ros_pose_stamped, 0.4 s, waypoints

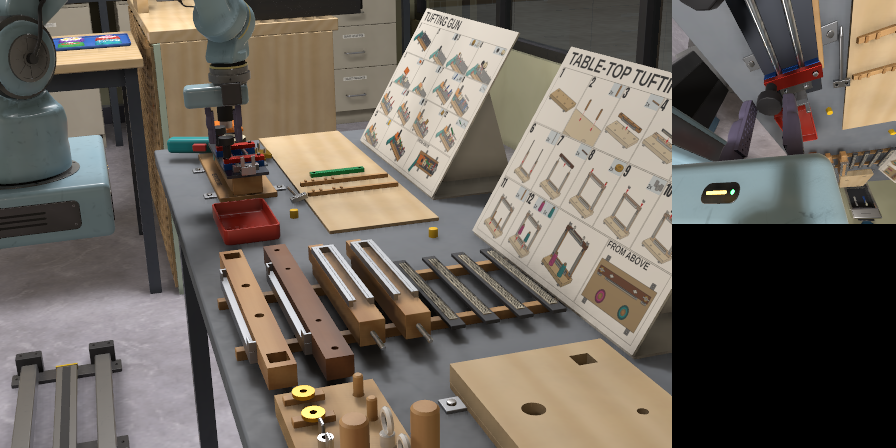R 399 115 860, 1 1 -100, 99 -12 1, 32. Base. Camera 177 -1373 1218, 24 91 -33, 96 -27 -4
pose: {position: {x: 0.3991, y: 0.1151, z: 0.8603}, orientation: {x: 0.750, y: 0.662, z: 0.007, w: 0.002}}
gripper: {position: 0.0320}
base: {forward: 0.0000, left: 0.0000, turn_left: 0.000}

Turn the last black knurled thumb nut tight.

pose: {position: {x: 0.3940, y: 0.1285, z: 0.8605}, orientation: {x: 0.358, y: 0.934, z: 0.007, w: 0.003}}
base: {forward: 0.0000, left: 0.0001, turn_left: 0.000}
